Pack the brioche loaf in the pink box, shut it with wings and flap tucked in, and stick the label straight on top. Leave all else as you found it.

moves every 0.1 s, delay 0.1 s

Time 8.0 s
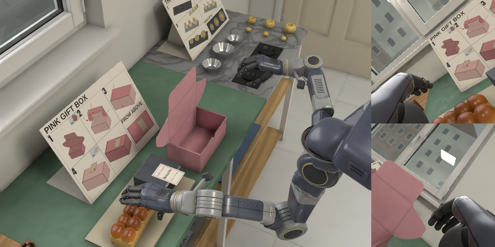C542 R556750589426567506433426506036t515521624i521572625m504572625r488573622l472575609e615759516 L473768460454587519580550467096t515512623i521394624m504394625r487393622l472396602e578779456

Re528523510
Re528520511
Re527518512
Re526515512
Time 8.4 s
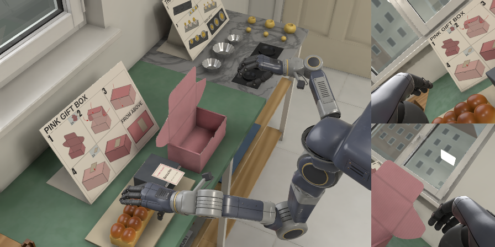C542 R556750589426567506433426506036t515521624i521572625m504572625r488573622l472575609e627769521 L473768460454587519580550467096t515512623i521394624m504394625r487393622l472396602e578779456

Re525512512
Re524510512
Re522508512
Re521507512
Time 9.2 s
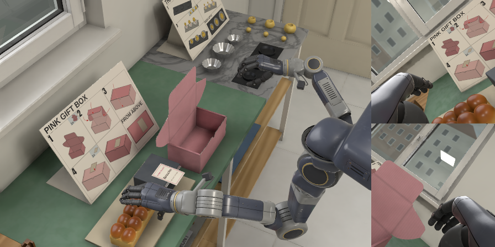C542 R556750589426567507434426506036t515521624i521572625m504572625r488573622l472575609e643775530 L473767460454587519580550467096t515512623i521394624m504394625r487393622l472396602e578779456

L500500500500500499500t500499500i500501500m500501500r500501500
L496505501499499495500t500496501i500505501m500505500r500505500l500503502
L492512503496499491500t500495501i500506501r500505500e482495508
L487518506494499486500t500495501m500505500r500505500l500503502
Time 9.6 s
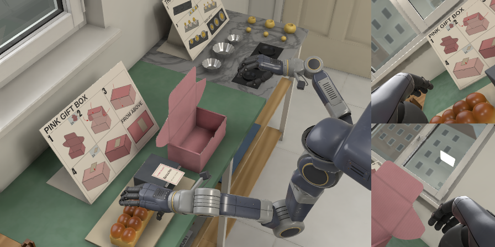C542 R556750589426567507434425506036t515521624i521572625m504572625r488573622l472575609e643775529 L471770461460590517584543466095t515509624i521399625m504398625r488398622l472398604e574778458

L484522507493499483500t500493501i500503500m500501500l500502501
L486523507494499484500t500499500i500501500m500502500
L489524505494499486500i500499500m500501500
L493525503496499491500
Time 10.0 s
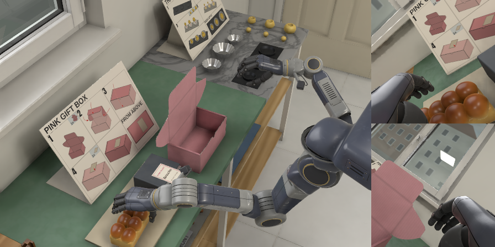C542 R555750589426567507434425506036t515521624i521572625m504572625r488573622l472575609e643775529 L465783464485599507592516464090t515505624i521401625m504400625r488400622l472400605e562774464

L497525501498500495500
L499520501499500498500
L500514501499500499500
L501508500
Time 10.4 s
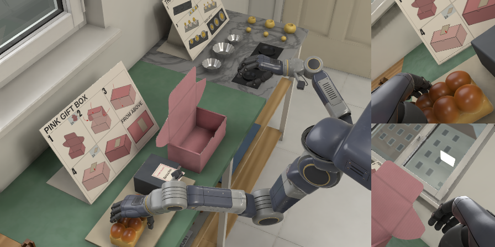C542 R556750589426567507434425506036t515521624i521572625m504572625r488573622l472575609e643775529 L464791464489599505593512464091t515506624i521400625m504400625r488400622l472400605e562774463

hold
Li500501500
hold
Lt500495500m500504500r500504500
Lt500487500m500512500r500512500l500506503
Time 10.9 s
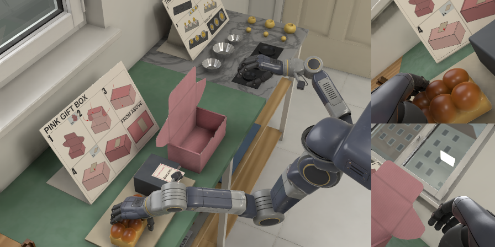C542 R556750589426567507434425506036t515521624i521572625m504572625r488573622l472575609e643775529 L464791464489599505593512464089t515504624i521400625m504401625r488401622l472400605e563774463

Lm500512500r500501500
Lt500489500m500498500r500497500l501508503
Lt500499501i500504501m500499500r500501500l501503501
Lt500493501i500507502m500502500r500501500
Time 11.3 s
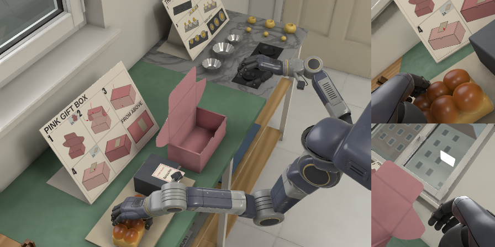C542 R556750589426567507434425506036t515521624i521572625m504572625r488573622l472575609e643775529 L465792464489599505593512464075t515494625i521402625m504406625r487403622l472408608e563774463

Lt500486500i500510502m500505500r500502500
Li500508501r500502500
L501497500t500486499m500505500l500501501
L501486500t501486499i500506500m500505500r500502500l500502501
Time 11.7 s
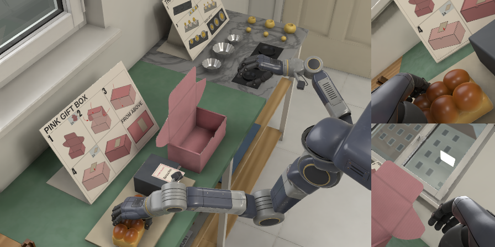C542 R556750589426567507434425506036t515521624i521572625m504572625r488573622l472575609e643775529 L465791464489599505593512464069t515491625i521407627m504408625r488407622l473407608e563774463

L500473500t501486499i500507500m500506500r500502500l500503501
L500461500t500486499i500507500m500507500r500502500l500501500
L502453500t500485498m500507499r500502500l500502501
L505450504t500485498i500507500m500507499r500502500l500502501
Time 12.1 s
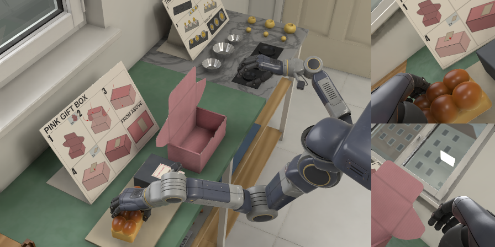C542 R555750589426567507434425506036t515521624i521572625m504572625r488573622l472575609e643775529 L464776464488599505593512464064t516489625i521410626m504411626r488409622l472409609e556770466

L509453510
L518462524500501500500t500485498i500508499m500508499r500502500l500501500
L528473538500502500500
L535486546500503500500t500484498i500508500m500508500r500502500l500499500
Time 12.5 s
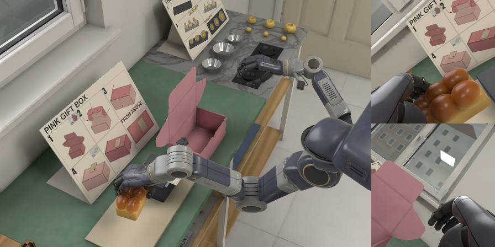C542 R555750589426567507434425506036t515521624i521572625m504572625r488573622l472575609e643775529 L472760474488599505592513463059t516487625i521413625m504413625r488411622l472412610e553767471

L537495548500503500500
L537498549500503500500t499483498i500508500m500508500r500502500e527508509
L537498549501503500500
L537499549501503500500
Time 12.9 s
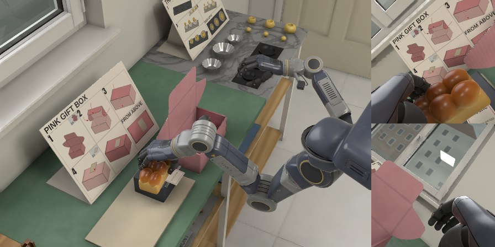C542 R556750589426567507434425506036t515521624i521572625m504572625r488573622l472575609e643774529 L487759496488599506590513459057t515486625i521414626m504414626r488413622l472411609e564771474

L536499549500503500500m501508499r500502500
L535500550t500486498i500506500
L534501550500502500500t500488498i500505500m500507499
L530502546500503500500t500489499i500504500m500506499
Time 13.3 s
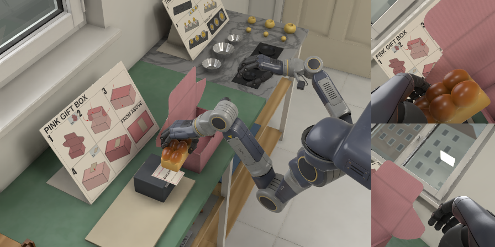C542 R556750589426567507434425506036t515521624i521572625m504572625r488573622l472575609e643774529 L503760518488599506589513456056t515485625i521415626m504415626r488414622l472411609e572772476

L525503542501502499500t500490499
L521504540t500492499i500503500m500505499
L518504540i500502500
L517505540t500492499r500501500
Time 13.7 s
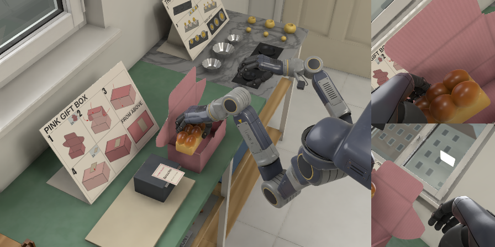C542 R556750589426567507434425506036t515521624i521572625m504572625r488573622l472575609e643774529 L512762537489599506588513455056t515486625i521415626m504415625r488414622l472411609e575771480

L516506538t500491499m500504500
L512505530t500488499i500503500m500505500r500502500
L509503521i500504500
L505501511t500487498m500506499
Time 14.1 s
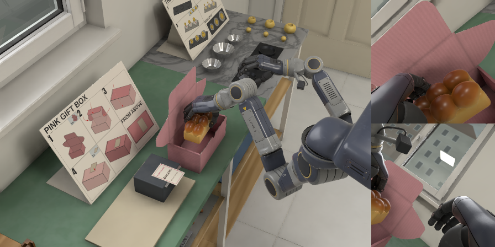C542 R556750589426567507434425506036t515521624i521572625m504572625r488573622l472575609e643775529 L517765550489599506588513455057t516486625i521414626m504415626r488414622l472411609e577768485

Lt500486498i500505500
Lt500487498
Lt499489499
Li500504500
Lt499490499
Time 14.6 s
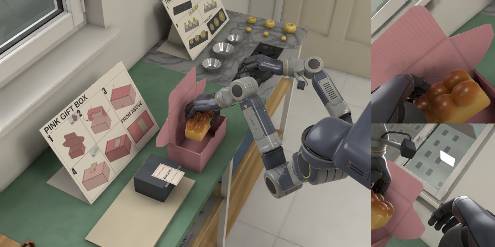C542 R556750589426567507434425506036t515521624i521572625m504572625r488573622l472575609e643775529 L518765551489599507588513455056t515486625i521415626m504416625r488415622l472411609e577768485

Lt500490499i500503500
L500499498t500491499
Lt500490499
hold
hold
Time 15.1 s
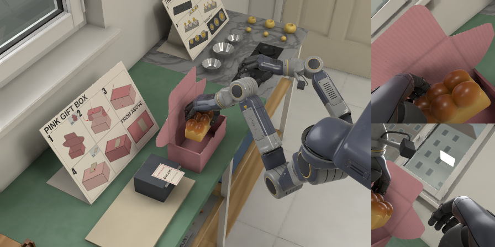C542 R556750589426567507434425506036t515521624i521572625m504572625r488573622l472575609e643775529 L517765551489599507588513455056t515486625i521415626m504416625r488415622l472411609e577768485

L499506500t500488499i500504500
L497514500
L495521499
L495525499
